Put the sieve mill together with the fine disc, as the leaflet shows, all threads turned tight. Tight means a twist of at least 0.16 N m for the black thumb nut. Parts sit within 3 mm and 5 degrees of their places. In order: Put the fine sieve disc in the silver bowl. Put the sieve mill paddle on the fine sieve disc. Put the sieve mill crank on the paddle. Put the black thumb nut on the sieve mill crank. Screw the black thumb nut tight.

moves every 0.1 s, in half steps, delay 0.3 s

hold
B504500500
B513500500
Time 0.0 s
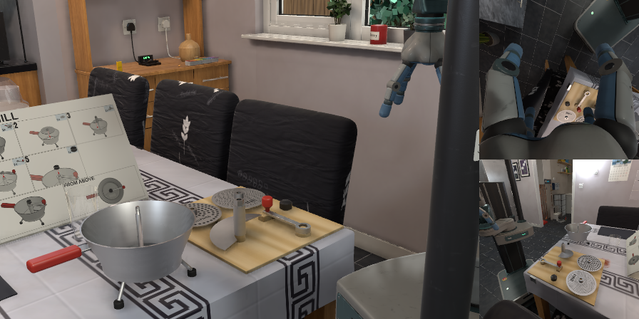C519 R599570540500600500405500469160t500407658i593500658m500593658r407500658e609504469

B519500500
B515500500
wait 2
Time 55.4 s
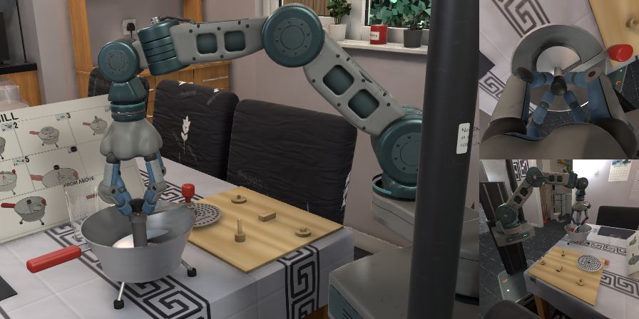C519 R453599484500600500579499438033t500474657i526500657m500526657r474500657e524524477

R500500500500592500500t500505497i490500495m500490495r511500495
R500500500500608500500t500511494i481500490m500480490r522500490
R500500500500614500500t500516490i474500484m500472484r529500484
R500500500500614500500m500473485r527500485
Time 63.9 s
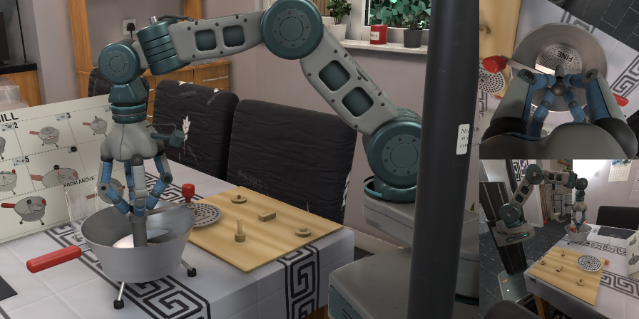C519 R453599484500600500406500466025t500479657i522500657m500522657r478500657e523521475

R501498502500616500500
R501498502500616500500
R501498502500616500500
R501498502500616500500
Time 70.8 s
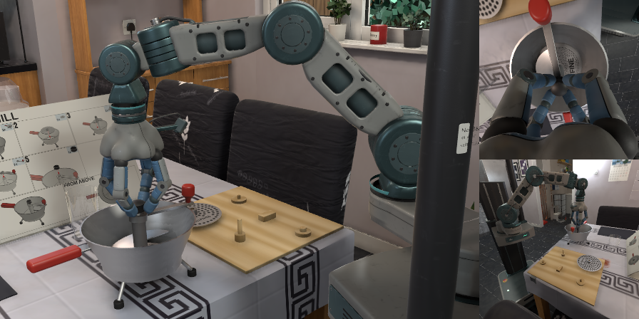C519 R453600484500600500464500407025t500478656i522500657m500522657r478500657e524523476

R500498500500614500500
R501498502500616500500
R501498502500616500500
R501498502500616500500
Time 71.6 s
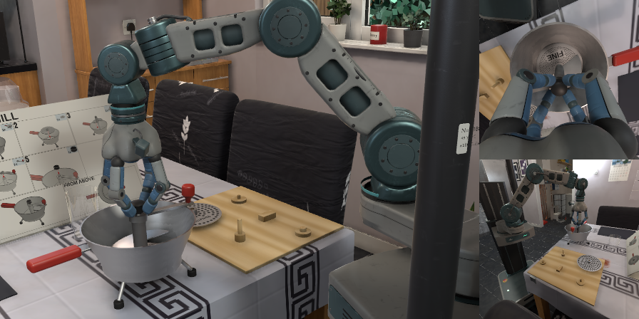C519 R453600484500600500412500548025t500478656i522500657m500522656r478500657e523520475

R501498502501616502500
R501498502501616502500
R501498502500616500500
R501498502500616500500
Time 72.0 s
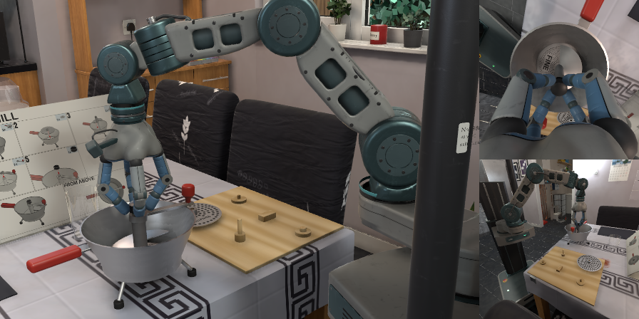C519 R453600484501600500478500598025t500478656i522500657m500522656r478500657e522520475

R501498502500616500500
R501498502500612500500
R500498500500594500500
R500498500500568500500
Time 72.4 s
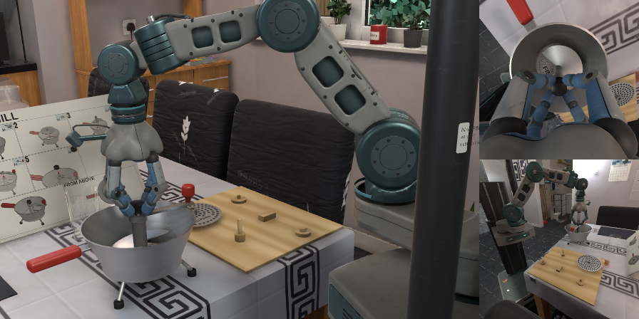C519 R453600484500600500559500580025t500478656i522500657m500522656r478500657e522518473

R500498500500538500500
hold
hold
hold
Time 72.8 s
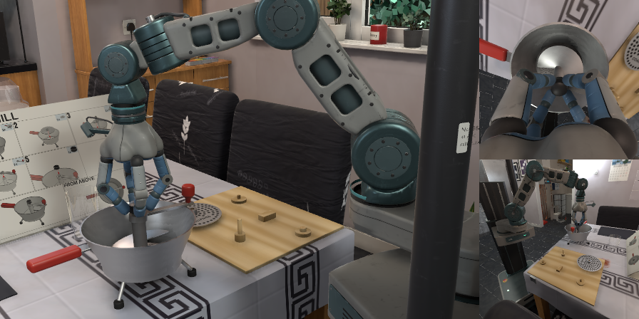C519 R453600484500600499595500532025t500478656i522500657m500522656r478500657e521517472

R501498502500498500500t500508497i487500494m500487494r513500494
R501498502500496500500t500499500i499500500m500499500r499500500
R501498502500494500500t500498500i502500500m500502500r498500500e503506505
R500500500500490500500t500496500i504500500m500504500r496500500
R500500500500474500500t500495500i507500500m500506500r495500500
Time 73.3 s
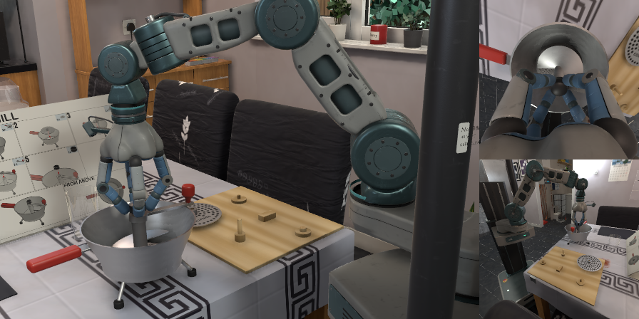C519 R453600484500600500596500529025t500478656i522500657m500522656r478500657e521517472

R500500500500450500500t500494500m500506500r494500500
R502500499500422500500r496500500
R503500501500402500500
R500500500500392500500
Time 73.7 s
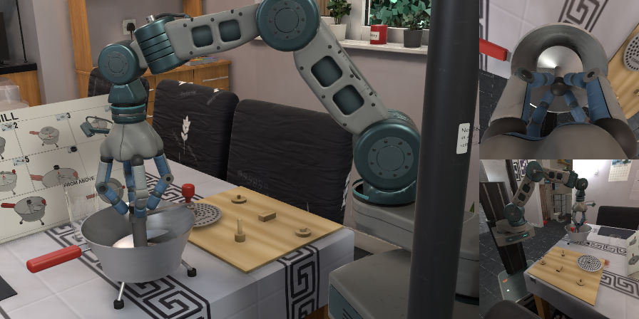C519 R452600484500600500592500539033t500474657i526500657m500526657r474500657e522518473

R500500500500388500500
R500500500500388500500
R500498500500388500500
R500500500500388500500
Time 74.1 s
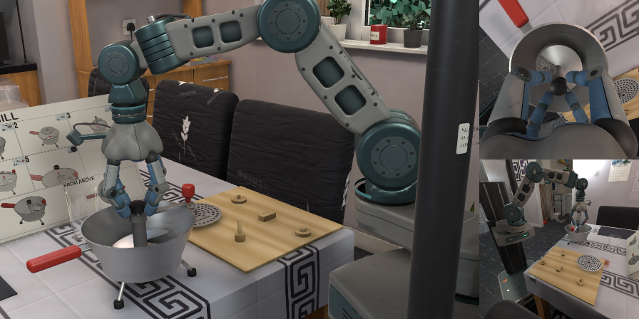C519 R453600484500600500557500582042t500470657i530500657m500530657r470500657e522518474

R500500500500390500500
R500500500500390500500
R500500500500388500500e504510507
R500500500500388500500
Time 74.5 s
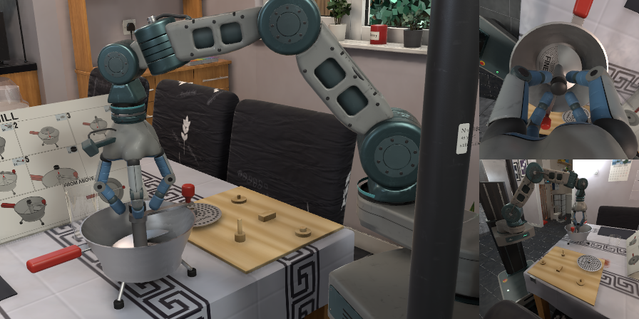C519 R452599484500600500477500597042t500469657i530500657m500530657r470500657e522519474

R503500501500388500500
R502500499500390500500
R500500500500390500500
R500500500500388500500
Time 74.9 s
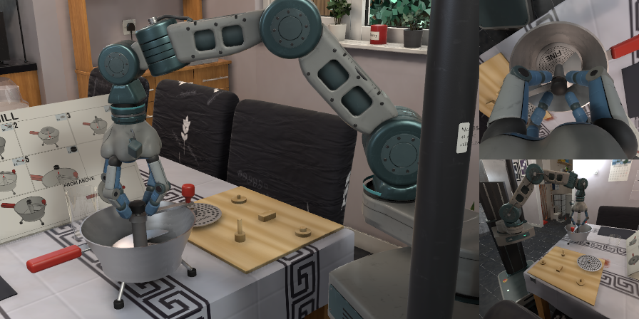C519 R452600484500600500408500540042t500469657i530500657m500530657r470500657e523521475

R499500498500388500500
R500498500500390500500
R500498500500390500500
R500500500500388500500
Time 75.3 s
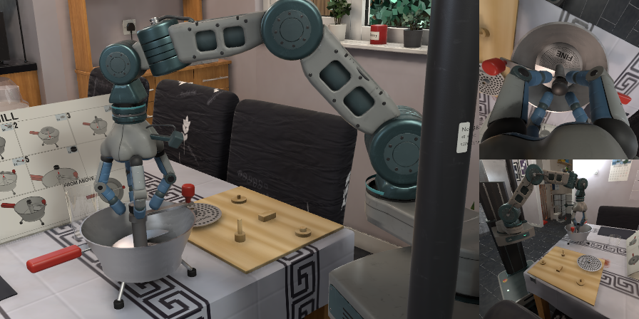C519 R453600484500600500408500460042t500469657i530500657m500530657r470500657e523521476

R500500500502388499500e503514501
R500500500502388499500
R502500499500390500500
R500500500500390500500
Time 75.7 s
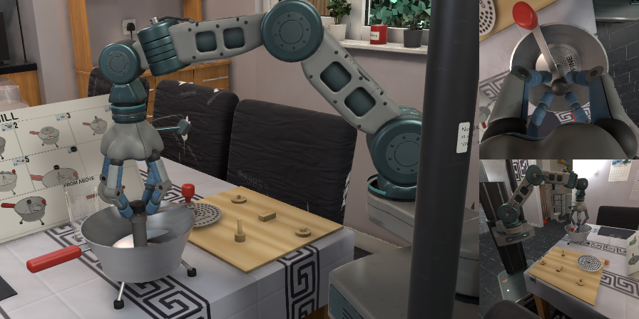C519 R452599484500600499467499406042t500469657i530500657m500530657r470500657e523522476

R500500500500392500500
R500500500500408500500
R500500500500432500500
R501500502500464500500
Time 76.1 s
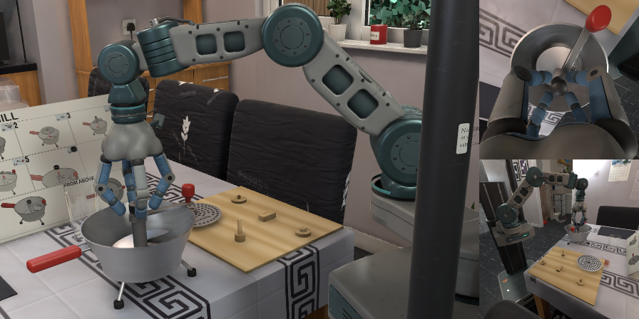C519 R453600484500600500547500412042t500469657i530500657m500530657r470500657e523524477

R500500500500488500500
hold
hold
Rt500503500i495500500m500496500r504500500
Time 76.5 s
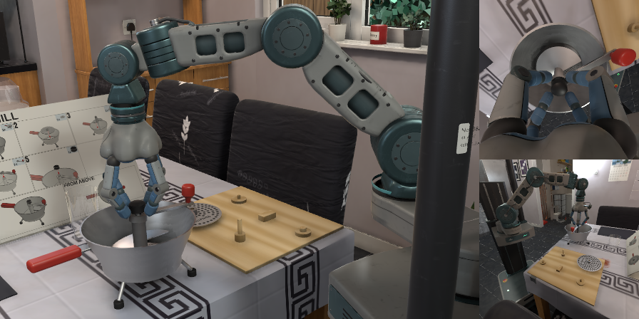C519 R453600484501600500584500446042t500469657i530500657m500530657r470500657e523525477

R501498502498504501500
R503498501500510500500t500503500
R501500502500514500500t500503500i495500500m500496500r504500500
R499500498500524500500t500503500i495500500m500496500r504500500
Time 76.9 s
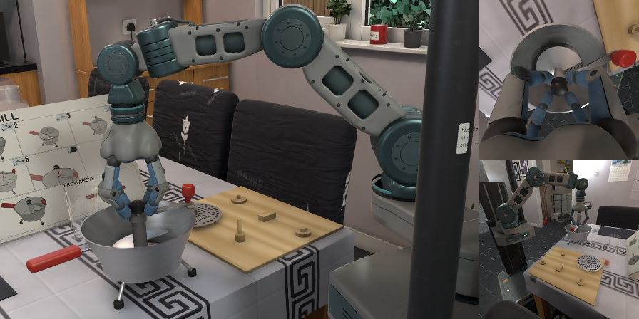C519 R452600484501600500584500446039t500471657i528500657m500529657r471500657e523525477

R500500500500536500500t500503500r504500500
R500500500500554500500t500503501i501500500m500496501r504500501
R500502500500572500500t500503501i501500500m500501500r499500500
R500502500500590500500t500504501
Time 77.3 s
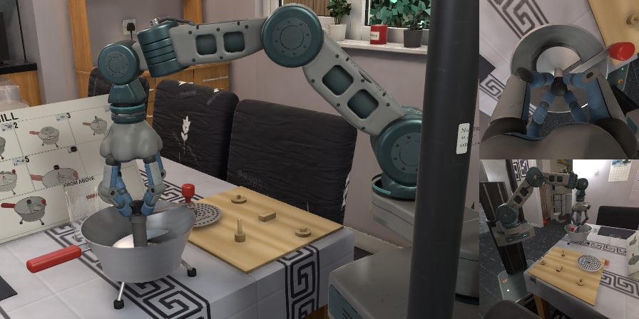C519 R453599484500600500576500435031t500474657i523500658m500525657r475500657e523524477

R500500500500604500500t500503499i494500498m500494498r507500498e500498500
R500500500500608500500t500509495i483500492m500482492r518500492
R502500499500608500500t500515491i474500486m500472486r526500487
R500500500500610500500t500516491i472500485m500471484r527500485
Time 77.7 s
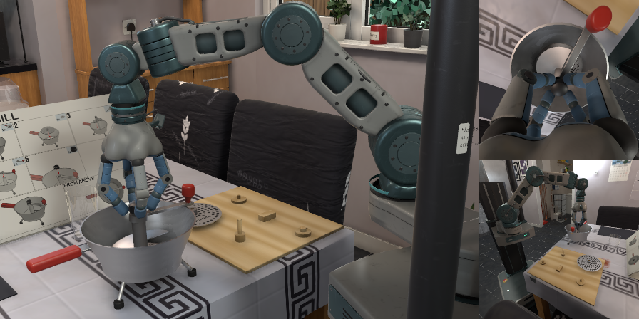C519 R452600484500600500528500404029t500477658i524500658m500526658r475500658e523523477

R500500500500610500500
R500500500500610500500e500502500
R500500500500610500500
R500500500500610500500
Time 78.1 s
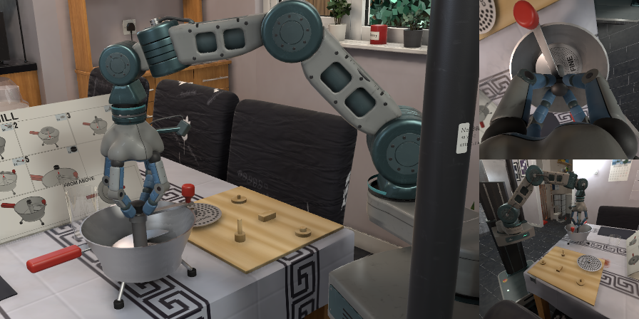C519 R453600484500600500450500414025t500479656i522500657m500523657r478500657e523522476

R500500500499610498500
R498500501500608500500
R498500501500606500500
R500500500500596500500
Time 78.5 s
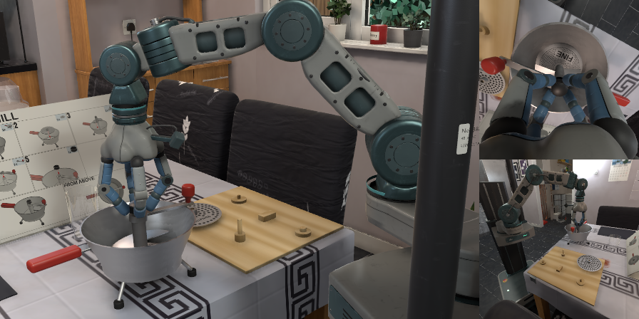C519 R453600484500600500406500467025t500479656i522500657m500523657r478500657e523522476

R501502502500582500500
R499500503500564500500
R499500503500550500500
R499500503500542500500
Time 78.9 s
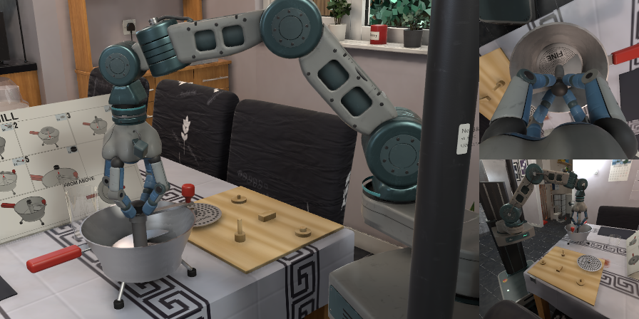C519 R453600484500600500412500548025t500478656i522500657m500523657r478500657e523520475

R499500503500542500500
R499500503500542500500
R499500503500542500500
R499500503500542500500
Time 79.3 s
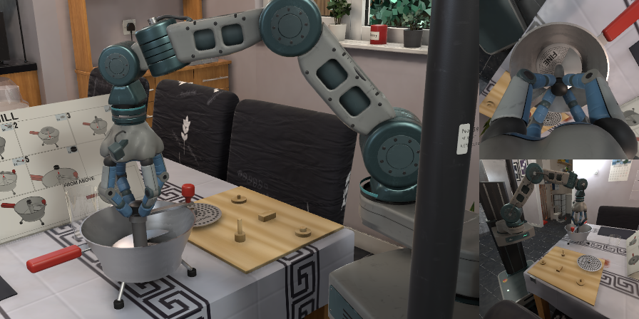C519 R453600484500600500436500577025t500478656i522500657m500523657r478500657e523520474

R499500503498542501500
R501500502498542501500
R501500502500542500500e502504504
R499500503500542500500
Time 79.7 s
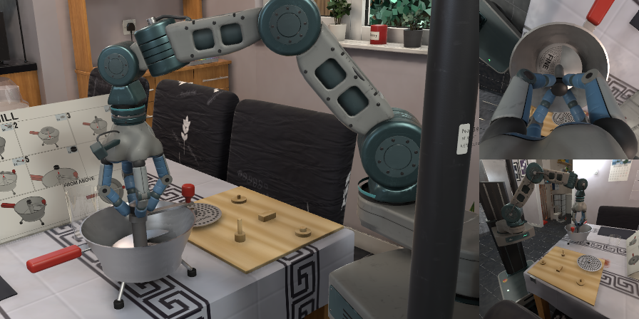C519 R453600484500600500463500593025t500478656i522500657m500523657r478500657e522519474

R499500503500542500500i473501485m501473485r527501485
R501500502500542500500i473501485m501473485r527501485
R501500502500540500500i473501485m501473485r527501485
R501500502500532500500i473501485m501473485r527501485
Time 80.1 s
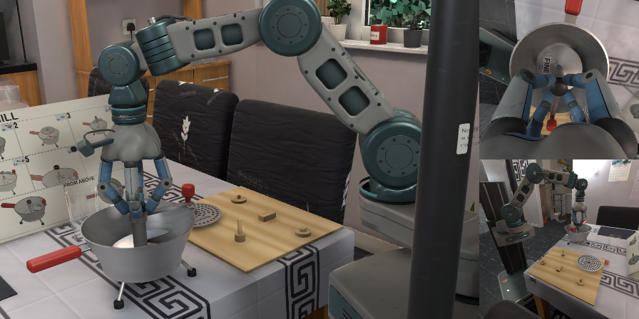C519 R453600484500600500493500600025t500478656i522500657m500522657r478500657e522520474

R500500500500488500500i473501485m501473485r527501485
Ri473501485m501473485r527501485
Ri473501485m501473485r527501485
Ri473502485m501473485r526501485
